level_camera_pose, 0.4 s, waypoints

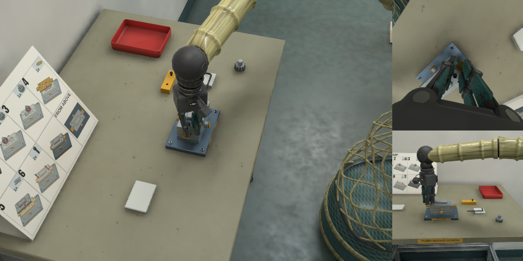R -14 1035 899, 0 100 0, -96 0 -27, 17. Camera 1132, 0 76 65, 100 0 0
R497759475500600500404500473017

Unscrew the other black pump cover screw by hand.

R492759476500600500420500560014
